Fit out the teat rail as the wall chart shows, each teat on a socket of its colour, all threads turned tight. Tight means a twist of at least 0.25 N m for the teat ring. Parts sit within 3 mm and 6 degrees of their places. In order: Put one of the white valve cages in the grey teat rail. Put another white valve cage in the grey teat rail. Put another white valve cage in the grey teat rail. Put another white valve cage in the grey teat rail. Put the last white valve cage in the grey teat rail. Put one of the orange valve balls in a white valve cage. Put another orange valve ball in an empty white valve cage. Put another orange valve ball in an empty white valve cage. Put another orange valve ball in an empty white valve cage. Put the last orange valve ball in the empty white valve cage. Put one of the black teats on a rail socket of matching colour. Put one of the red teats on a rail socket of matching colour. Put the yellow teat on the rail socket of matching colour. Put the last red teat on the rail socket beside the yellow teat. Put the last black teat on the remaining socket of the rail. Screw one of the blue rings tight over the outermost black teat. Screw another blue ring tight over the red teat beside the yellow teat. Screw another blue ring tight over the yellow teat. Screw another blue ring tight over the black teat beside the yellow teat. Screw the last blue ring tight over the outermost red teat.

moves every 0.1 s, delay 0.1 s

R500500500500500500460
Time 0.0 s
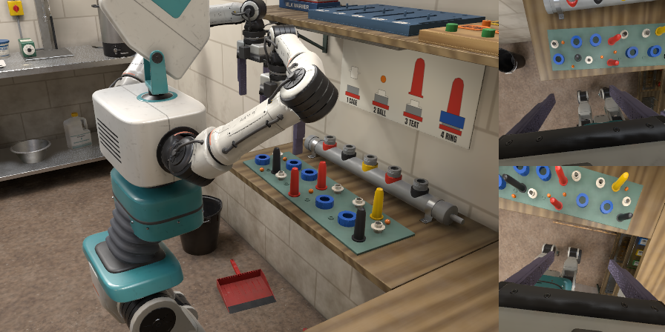C524 R516610534500600500553500415128e523555460 L500602610500600500553500415128e432548638

R499503504502504503460 L494501501
R497508510505511508460 L485504503
R495513518508519514500 L475506506
R495517526510527520460 L467508508
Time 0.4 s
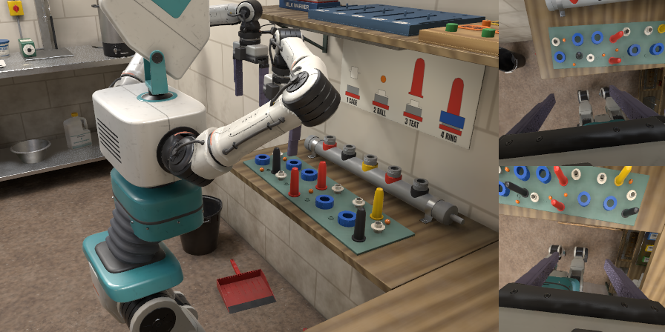C524 R515613537492600505543508410097e524557460 L496604611500600500553500415128e429549640

R496518533512533525460e509521490 L464509508
R498516537512537528467e507522488 L463509508
R500513538511538529500 L463509508
R503511539509538531500 L463509508e468509513
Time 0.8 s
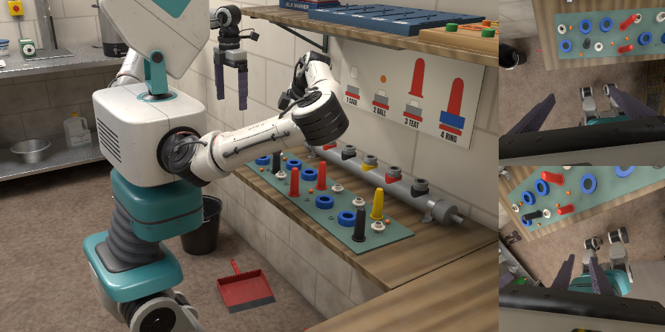C524 R513620552464588532486529405035e528566456 L480608614501600500553500415128e416551647

R506509539508538532500 L468508507e471508510
R509507538507538533500 L474506505
R512504537507538533500 L484504503
R515503535506537534500
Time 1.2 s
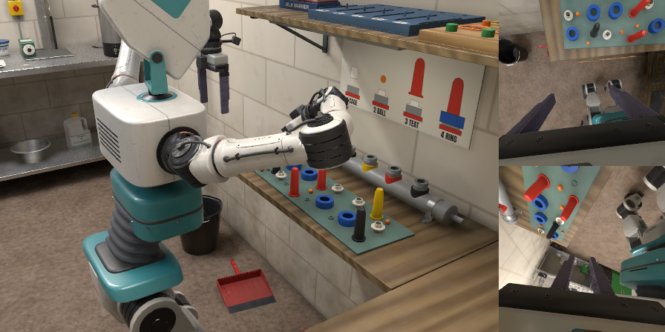C524 R516624569455562564426514434035e531576452 L467611616501600500553500415128e403555652

R518503533506536535500e502515495 L499500501
R520503531505536535500 L500500500
R523502528504536535500
R525503524504535536500
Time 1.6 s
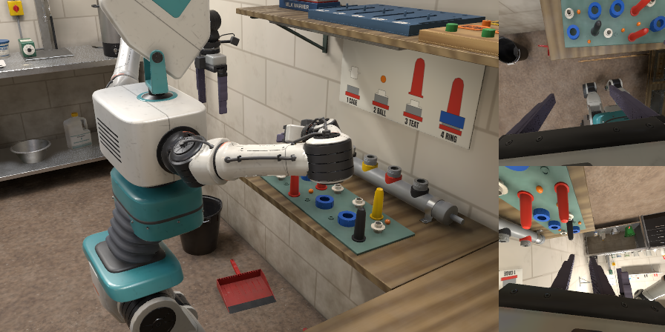C524 R524625583472537589406470483035e532583451 L466611616500600500553500415128e401556653

R526505520503535536500
R526506516502535536500
R525508512502535536500
R525510507501535537500
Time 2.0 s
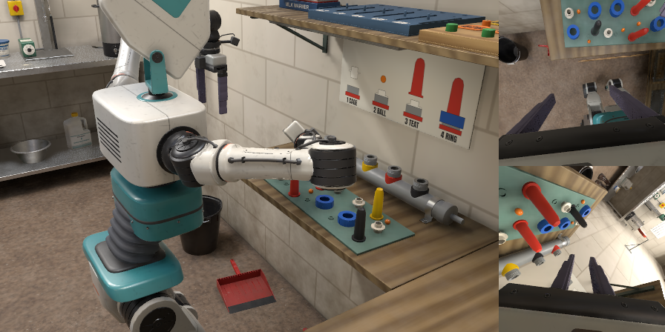C524 R536628591505527596439424525035e535588454 L466611616500600500553500415128e402556653

R523511503502535536500
R521512499503535535500
R519513494504536535500
R515513490504536535500e508499528
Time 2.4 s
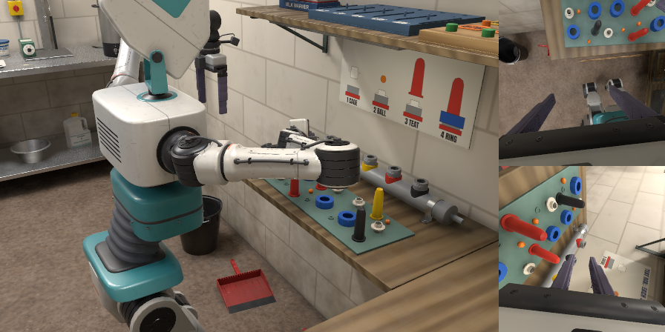C524 R545633592536537585506407537035e539592462 L466611616500600500553500415128e402556653

R510513486505537534500
R505512482506538533500
R499513478506538532500
R495513474506538531500e503498522
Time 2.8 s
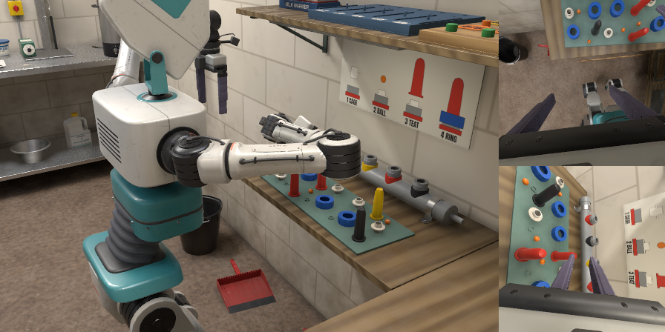C524 R548638587553554566560422515035e542593474 L466611617500600500553500415128e402556653

R491512472506539531500e502498519
R487511471505541530500e502498518
R482511471504541530500
R479508471504541529500
